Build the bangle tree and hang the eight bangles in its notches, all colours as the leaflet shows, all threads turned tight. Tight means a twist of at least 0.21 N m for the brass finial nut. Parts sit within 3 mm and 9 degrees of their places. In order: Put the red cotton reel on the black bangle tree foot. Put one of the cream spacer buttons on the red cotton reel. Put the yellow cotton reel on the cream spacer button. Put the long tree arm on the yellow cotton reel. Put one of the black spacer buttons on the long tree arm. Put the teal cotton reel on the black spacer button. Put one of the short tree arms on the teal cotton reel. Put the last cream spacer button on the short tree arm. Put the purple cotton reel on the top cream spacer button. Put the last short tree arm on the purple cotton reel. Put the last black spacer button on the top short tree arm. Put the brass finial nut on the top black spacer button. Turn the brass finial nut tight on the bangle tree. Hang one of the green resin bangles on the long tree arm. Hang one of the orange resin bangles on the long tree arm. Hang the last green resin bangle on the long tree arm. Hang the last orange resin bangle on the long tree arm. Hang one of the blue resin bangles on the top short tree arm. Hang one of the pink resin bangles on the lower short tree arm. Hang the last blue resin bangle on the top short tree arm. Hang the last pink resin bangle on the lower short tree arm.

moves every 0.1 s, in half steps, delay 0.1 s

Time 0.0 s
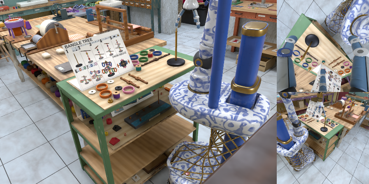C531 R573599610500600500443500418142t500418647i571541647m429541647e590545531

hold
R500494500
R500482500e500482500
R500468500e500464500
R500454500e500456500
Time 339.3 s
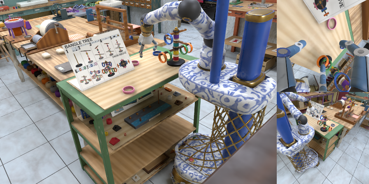C531 R499633603489586551546459579100t500441647i550529647m450529646e552556508

R451514464506474525500e533464514
R454514461508474526500
R458514458510474527500
R463516455510476525500
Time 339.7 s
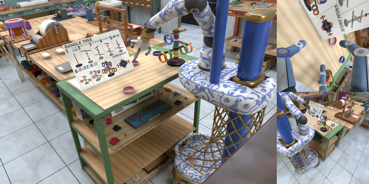C531 R487636595463579550537463585100t500441647i550529647m450529646e559548511

R464516451513476524500
R466512446514476526500
R468508440514476526500
R468514427510482520500
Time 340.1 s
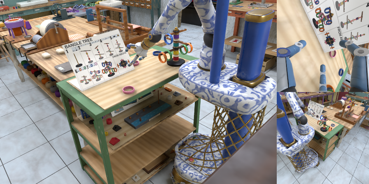C531 R479640585442565549529461587100t500441647i550529647m450529646e560536528

R467520414
R471526403
R478530401
R484538406
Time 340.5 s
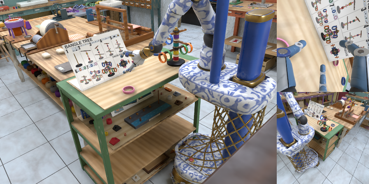C531 R471643567433557547526459588100t500441647i550529647m450529646e558542520

R489550409
R494554432
R499550466
R500536489
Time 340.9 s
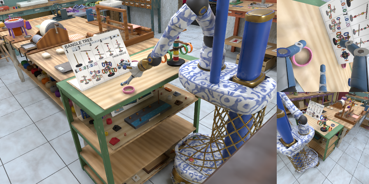C531 R469653548433557547526459587100t500441647i550529647m450529646e558553506

R501516498
hold
hold
R499502502
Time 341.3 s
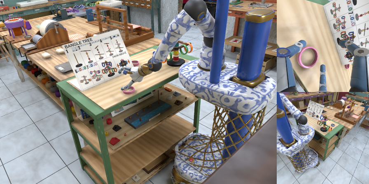C531 R469658547433557547526459588100t500441647i550529647m450529646e556556504

R504522501
R508542501
R506542500
R502530501
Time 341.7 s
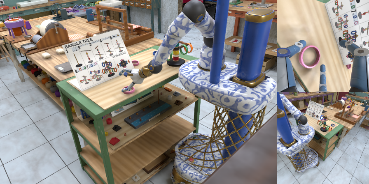C531 R470663547433557547526459588100t500441647i550529647m450529646e554559503

R500516500
R500504500
hold
hold
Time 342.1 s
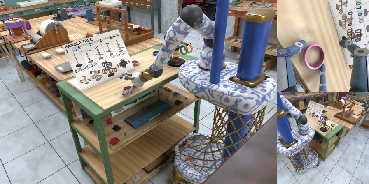C531 R470667547433557546526459588100t500442647i550529647m450529646e552562502

Rm509495500
Rt500515500
Rt500526498
Rt500515499
Rt500508499m505496500
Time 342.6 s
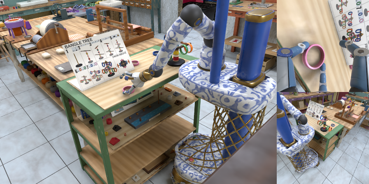C531 R470667547433558546526459588088t500453647i550529647m456527646e552562502

Rt500503499m510489500
Rt500500499m512485499
Rt500498499m512482498
Rt500499499m512482497
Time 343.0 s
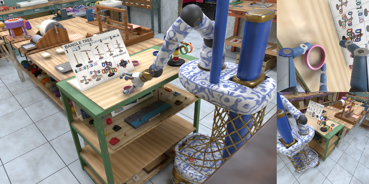C531 R470667547433557546526459588087t500454646i550529647m457527647e552562502

Rt500503500m512483497
hold
hold
R501474504499500497500
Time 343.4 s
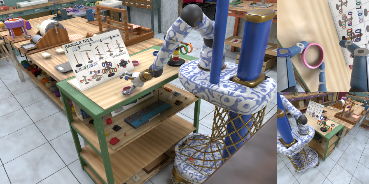C531 R470667547433557546526459588088t500445646i550529647m460520647e552562502

R504450514494500494500
R516440544485502488500
R525442574481502483500
R530452591479502480500
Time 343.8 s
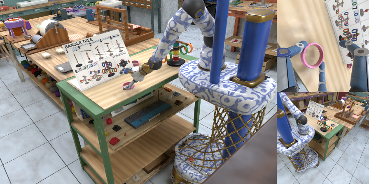C531 R471658551436563544524463590088t500445646i550529647m461519647e555552510

R534458597478504479500
R536464597478506479500
R535470599478506479500
R535474599478504479500
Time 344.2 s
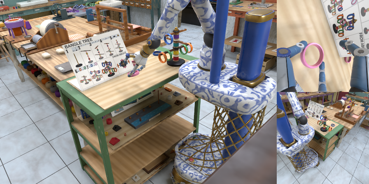C531 R479649571447578533522474594088t500445646i550529647m461519647e558536531

R536474602478504479500e504482556
R535476599478506479500e492492546
R535478599478506478500e481500542
R535480599480506478500
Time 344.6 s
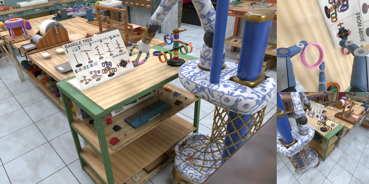C531 R487644592460589521522487597088t500445646i550529647m461519647e559532545

R537480600480506478500
R539482601480506478500
R537484600480506478500
R538486598480504478500
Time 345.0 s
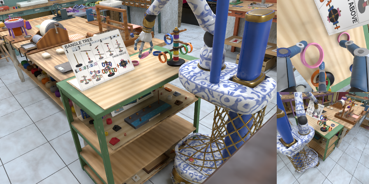C531 R496640613476597508525498597088t500445646i550529647m461519647e552534555

R540486599480504478500
R541488599481506476500e446552576
R541490599481506476500e451560587
R542490597480506478500e462564597
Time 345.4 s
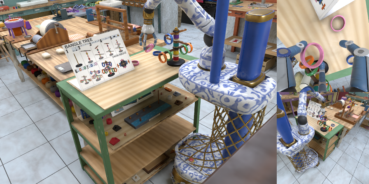C531 R506637634493600494529508595088t500445646i550529647m461519647e541543570

R544490598480506478500
R547494597483504477500
R550498594483504477500
R554500589483506477500
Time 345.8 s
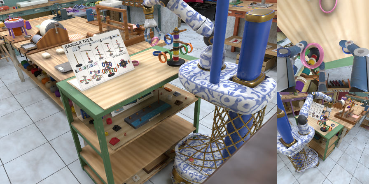C531 R516634655510597479535516592088t500445646i550529647m461519647e536558593

R559504580484506480500
R551514541488502485500
R540518508493502489500
R520510492
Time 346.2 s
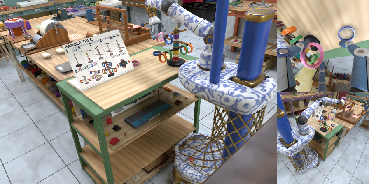C531 R528635670523592467541521589088t500445646i550529647m461519647e540574614

hold
R500500500
hold
hold
hold
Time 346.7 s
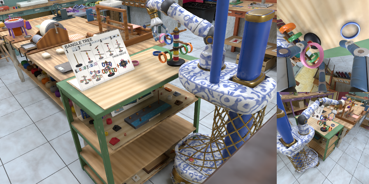C531 R531637669525591466542521588088t500445646i550529647m461519647e540573613

R514502490
R527504478500502500500
R536504464499504502500e489462460
R537504460
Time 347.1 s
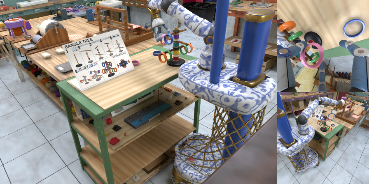C531 R535637666525591466543521588088t500445646i550529647m461519647e539570610

R530504464
R522504474501500498500
R511502487
hold
